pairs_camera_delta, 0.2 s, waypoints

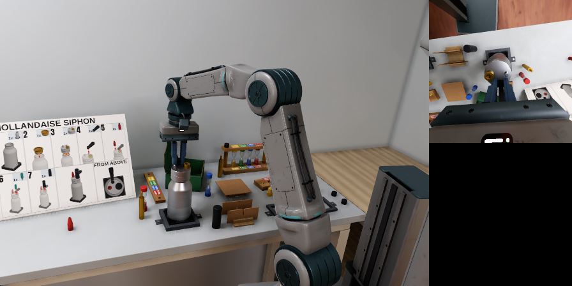R -112 55 1128, -6 94 34, -95 5 -32, 13. Base. Camera 689, 7 -92 -38

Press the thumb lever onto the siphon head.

position x=-1 y=+5 z=+2 rotation rx=-0.2 ry=-0.2 rz=-0.8 grip=-7
